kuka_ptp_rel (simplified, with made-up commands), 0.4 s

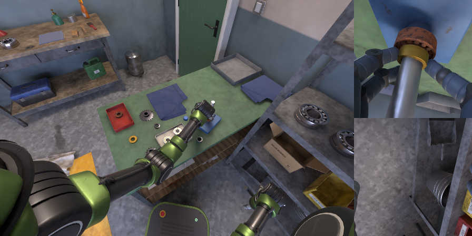R joints 41 -20 105 0 -100 0, 288 -399 722, 32 -27 -91, 68 -60 42, 126, tips 0 -75 146, 12 74 147, -12 74 147. L joints -30 29 70 -29 -66 -83, 692 -107 902, 34 -46 -82, 65 74 -14, 24, tips 0 22 144, 12 -23 146, -12 -16 144. Torso joints 646. Base. Camera 106 10 1642, 58 9 -81, 15 -99 0

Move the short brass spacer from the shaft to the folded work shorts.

R: PTP_REL {A1 0.07, A2 -0.10, A3 0.10, A4 0.00, A5 0.04, A6 -0.08}
L: PTP_REL {A1 -0.06, A2 0.48, A3 5.14, A4 1.03, A5 -4.92, A6 -2.84}
L: GRIP(9.2)
L: SET_index({index_x 0.0, index_y 2.4, index_z -0.6})
